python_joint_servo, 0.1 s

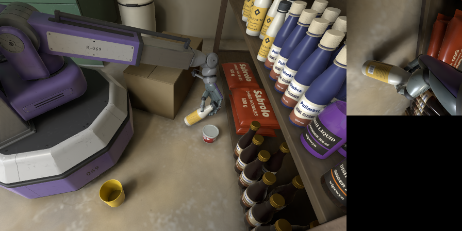R joints 26 72 189 -33 -75 -12, 537 -371 109, -77 -30 -56, 64 -39 -67, 31, tips 16 27 122, 21 75 124, 4 72 122, -13 67 119, -27 69 108. Torso joints 11. Camera 26 -725 749, 44 51 -74, 75 -66 0
arm.servo_j([0.457, 1.255, 0.189, -0.581, -1.303, -0.208])
arm.gripper.move(0.031)
arm.move_thumb(0.016, 0.027, 0.122)
arm.move_index(0.021, 0.075, 0.124)
arm.move_middle(0.004, 0.072, 0.122)
arm.move_ring(-0.013, 0.067, 0.119)
arm.move_little(-0.027, 0.069, 0.108)
torso.move(0.011)

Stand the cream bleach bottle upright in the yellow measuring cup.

arm.servo_j([0.448, 1.245, 0.185, -0.660, -1.346, -0.044])
arm.gripper.move(0.016)
arm.move_thumb(0.018, 0.050, 0.114)
arm.move_index(0.020, 0.050, 0.118)
arm.move_middle(0.004, 0.071, 0.121)
arm.move_little(-0.027, 0.070, 0.108)
